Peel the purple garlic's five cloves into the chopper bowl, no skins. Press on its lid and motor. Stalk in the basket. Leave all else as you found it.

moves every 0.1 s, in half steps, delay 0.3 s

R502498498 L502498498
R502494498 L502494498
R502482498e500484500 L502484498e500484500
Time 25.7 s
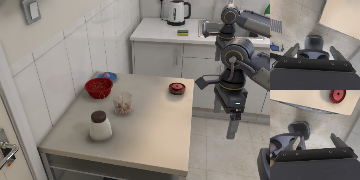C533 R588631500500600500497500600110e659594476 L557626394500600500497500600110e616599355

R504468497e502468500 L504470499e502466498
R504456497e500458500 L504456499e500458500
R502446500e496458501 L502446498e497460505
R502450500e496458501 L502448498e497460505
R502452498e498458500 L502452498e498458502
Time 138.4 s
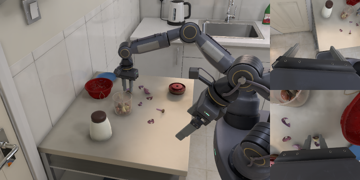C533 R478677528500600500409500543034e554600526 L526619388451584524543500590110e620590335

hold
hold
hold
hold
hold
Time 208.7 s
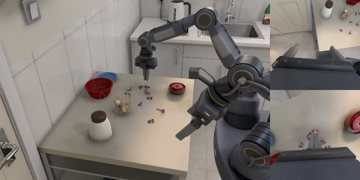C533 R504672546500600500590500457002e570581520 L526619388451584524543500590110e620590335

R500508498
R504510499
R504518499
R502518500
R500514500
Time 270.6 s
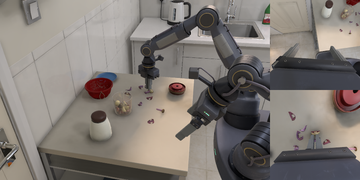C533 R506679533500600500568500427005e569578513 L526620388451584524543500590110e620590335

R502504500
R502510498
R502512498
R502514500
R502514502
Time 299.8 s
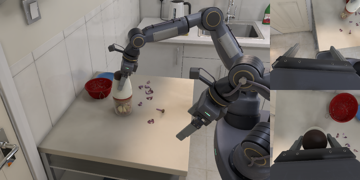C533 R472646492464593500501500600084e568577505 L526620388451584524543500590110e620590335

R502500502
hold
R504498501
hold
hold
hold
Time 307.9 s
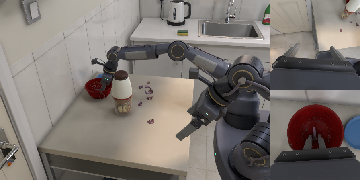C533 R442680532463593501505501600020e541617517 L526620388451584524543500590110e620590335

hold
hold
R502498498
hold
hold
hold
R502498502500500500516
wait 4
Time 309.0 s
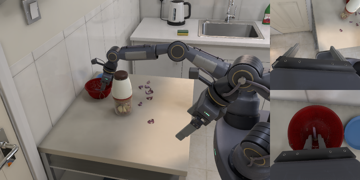C533 R442680532463593501505500600020e541617517 L526620388451584524543500590110e620590335

hold
R510480498
R524448498
R534424498
R536422500
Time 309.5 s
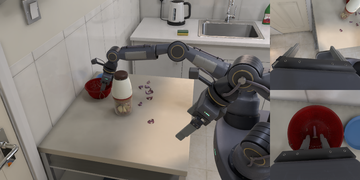C533 R442679532463593501505501600036e541617517 L526620388451584524543500590110e620590335

R545428502500500500540
R559436502500500500540
R576442503500500500540
R588452503500500498540
R592456504500500498540
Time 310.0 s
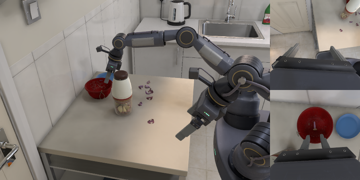C533 R452661532462593502505500600036e550601518 L526620388451584524543500590110e620590335

R594456504500500500540
R596456504500502500529
R596458502
R595458500500504500500
R595458500500508502500
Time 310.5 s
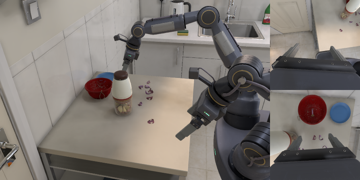C533 R475648533462592502505500600102e572580521 L526620388451584524543500590110e620590335

R595458498501510504500
R595458498501510504500
R591460496500508502500
R591460496498508502500
R571470498498508502500
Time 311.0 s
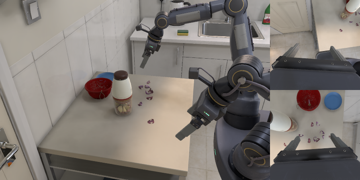C533 R501637532460591505512500599109e598569520 L526620388451584524543500590110e620590335

R535486500500504500500
R508496501
hold
hold
R502498500
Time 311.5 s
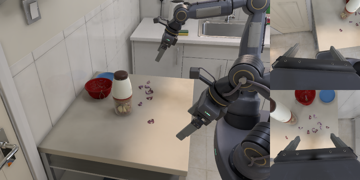C533 R518630532458591507517500598109e620566519 L526619388451584524543500590110e620590335

hold
hold
hold
hold
hold
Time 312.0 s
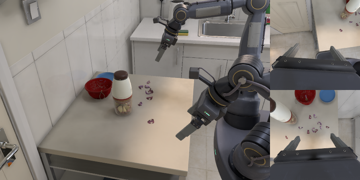C533 R518630532459591507517500598109e619566519 L526619388451584524543500590110e620590335

hold
hold
hold
hold
hold
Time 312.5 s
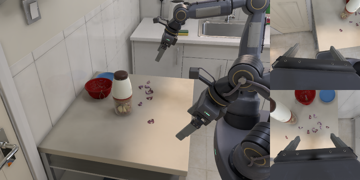C533 R518630532459591507517500598109e619566519 L526619388451584524543500590110e620590335

done
